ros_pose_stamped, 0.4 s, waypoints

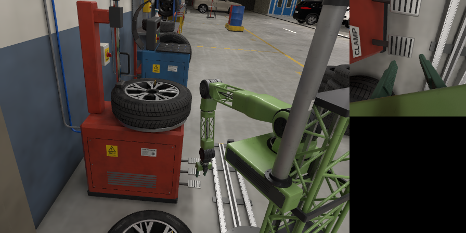R 715 -78 270, 18 -2 -98, -12 -99 -1, 54. Base. Camera -456 828 1500, 78 -43 -45, -45 -89 6
pose: {position: {x: 0.7151, y: -0.0780, z: 0.2701}, orientation: {x: 0.994, y: -0.062, z: 0.088, w: 0.002}}
gripper: {position: 0.0541}
base: {forward: 0.0000, left: 0.0000, turn_left: 0.000}

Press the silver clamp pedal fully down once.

pose: {position: {x: 0.6882, y: -0.0746, z: 0.3252}, orientation: {x: 0.994, y: -0.061, z: 0.088, w: 0.006}}
gripper: {position: 0.1035}
base: {forward: -0.0002, left: -0.0001, turn_left: 0.000}
